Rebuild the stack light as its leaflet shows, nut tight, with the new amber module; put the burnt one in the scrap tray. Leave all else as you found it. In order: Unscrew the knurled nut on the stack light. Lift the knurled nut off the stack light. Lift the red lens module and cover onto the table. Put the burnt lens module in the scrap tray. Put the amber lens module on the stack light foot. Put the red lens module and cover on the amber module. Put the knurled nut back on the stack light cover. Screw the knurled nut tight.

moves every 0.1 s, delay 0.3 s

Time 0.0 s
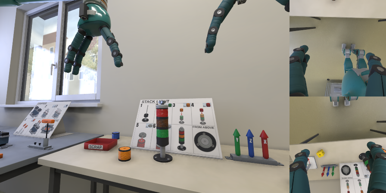C494 R549467299500600499407500537126t500425646i512574647m488574647e602425249 L466472324501600499593499463126t500575645i512426647m488426647e397436306 E521494

hold
R500497500e502505505 L500497500e501502503
R500489499e504511513 L500489499e502503508
R500481499e503510517 L500481500501500500500e503500511
R500475499501500500500e500505516 L500475500e505496511
R499473499e497500514 L500473499e506494510
R500475499e495496511 L500475499500500500500e505491507
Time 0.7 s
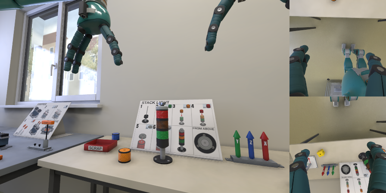C494 R549466298500600500407500537126t500425646i512574647m488574647e603432253 L466471323501600500593499463126t500575645i512426647m488426647e398441308 E521494

R500478500e495493508 L500478500e504490505
R500483501e496490504 L500482500500500500500e504491505
R500488502e498486499 L500487501e501488501
R501497502499500500500e499493498 L501496502499500500500e500490499
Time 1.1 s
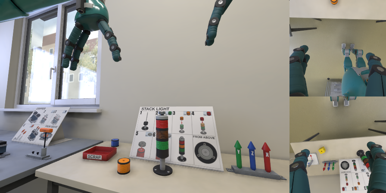C494 R548465297500600501407500537126t500425646i512574647m488574647e601441257 L465470322501600501593499463126t500575645i512426647m488426647e400447311 E521494

Re500498500 L501502502e500499500
R500503501499500500500 Le501502501
L500498500500500500500
hold
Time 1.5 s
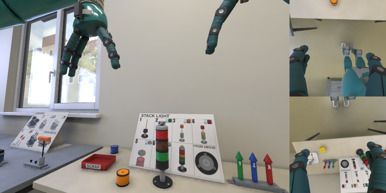C494 R548470297500600499407501537126t500425646i512574647m488574647e600445256 L465475321501600499593499463126t500575645i512426647m488426647e400452310 E521494

R500499499 E500528
hold
hold
hold
